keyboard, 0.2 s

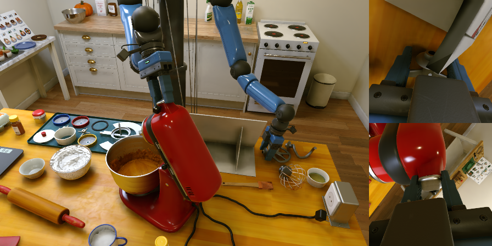R -55 370 600, 23 79 -57, 68 -55 -49, 36. L 383 816 867, -17 99 -1, -9 0 100, 60. Base. Camera 837, 0 60 80, 100 -1 0

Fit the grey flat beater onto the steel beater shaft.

R> x36 L> a1 f3 s1
